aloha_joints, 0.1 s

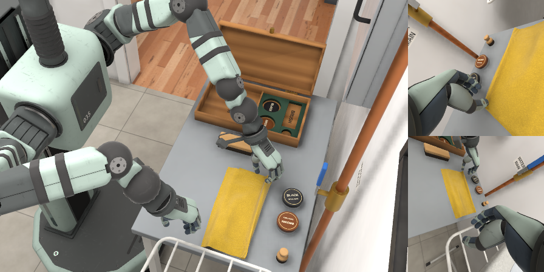R joints 149 49 46 113 57 -22 -54, 459 -234 174, -18 -10 -98, 86 47 -21, 30, tips 13 18 105, 17 61 106, 3 61 105, -11 61 102. L joints 126 2 32 87 19 -6 -22, 601 29 62, -1 1 -100, -92 40 1, 24, tips 13 -21 105, 18 -58 105, 3 -58 105, -10 -58 102. Torso joints 590. Base. Camera 659 -640 1049, -20 59 -78, 94 33 1
[2.202, 0.042, 0.566, 1.513, 0.337, -0.097, -0.391, 0.30, 0.013, -0.021, 0.105, 0.018, -0.058, 0.105, 0.003, -0.058, 0.105, -0.010, -0.058, 0.102, 2.603, 0.851, 0.807, 1.974, 0.993, -0.376, -0.948, 0.38, 0.013, 0.018, 0.105, 0.017, 0.061, 0.106, 0.003, 0.061, 0.105, -0.011, 0.061, 0.102, 0.590, 0.000, 0.000, 0.000]

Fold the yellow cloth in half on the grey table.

[2.182, 0.011, 0.571, 1.494, 0.460, -0.055, -0.211, 0.29, 0.012, -0.021, 0.104, 0.017, -0.058, 0.105, 0.003, -0.057, 0.106, -0.010, -0.058, 0.102, 2.602, 0.850, 0.807, 1.973, 0.993, -0.376, -0.948, 0.38, 0.013, 0.017, 0.105, 0.018, 0.062, 0.105, 0.003, 0.061, 0.105, -0.011, 0.061, 0.103, 0.590, 0.000, 0.000, 0.000]
